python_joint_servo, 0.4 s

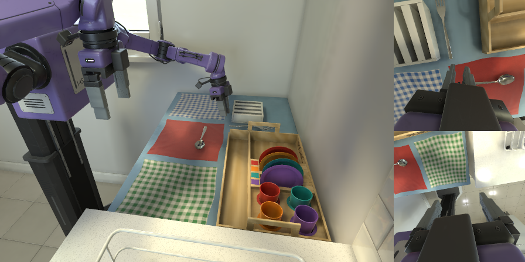R joints 156 71 54 129 -16 -123 97, 348 -260 1166, 0 0 -100, 0 -100 0, 94. L joints 53 48 120 97 -89 -97 52, 564 222 902, 23 -8 -97, -34 -94 0, 21. Torso joints 792. Base. Camera 621 -717 1405, -16 83 -54, 98 17 -2
right.servo_j([2.715, 1.231, 0.934, 2.252, -0.283, -2.139, 1.685])
right.gripper.move(0.094)
left.servo_j([0.934, 0.837, 2.094, 1.699, -1.552, -1.695, 0.908])
left.gripper.move(0.021)
torso.move(0.792)
base.move(0.000, 0.000, 0.000)

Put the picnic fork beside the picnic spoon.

right.servo_j([2.715, 1.230, 0.934, 2.250, -0.281, -2.140, 1.684])
left.servo_j([0.995, 0.696, 2.069, 1.428, -1.641, -1.660, 1.032])
left.gripper.move(0.024)
